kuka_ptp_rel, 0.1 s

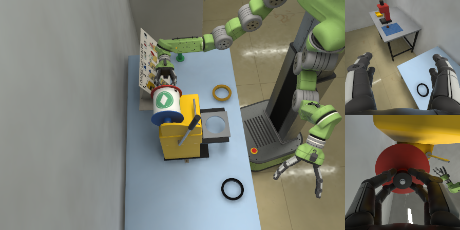R joints 9 31 6 59 121 -102 -148, 664 -41 389, 25 97 0, -96 25 -10, 23, tips 19 -19 147, 18 19 147, -18 21 148, -18 -20 147. L joints 62 -26 89 82 50 -112 117, 364 608 532, 57 58 -59, 71 -70 0, 126, tips 18 74 147, 18 -74 147, -18 -74 147, -18 74 147. Torso joints 761. Base. Camera 811 810 1667, -9 -48 -87, -95 31 -7

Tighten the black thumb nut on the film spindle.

R: PTP_REL {A1 -0.01, A2 -0.37, A3 0.91, A4 -0.63, A5 0.03, A6 0.02, A7 11.32}
R: GRIP(6.3)
R: SET_thumb({thumb_x 0.0, thumb_y 1.9, thumb_z -2.1})
R: SET_index({index_x 0.0, index_y -5.4, index_z -3.5})
R: SET_middle({middle_x 0.0, middle_y -5.1, middle_z -3.8})
R: SET_ring({ring_x 0.0, ring_y 5.3, ring_z -3.5})
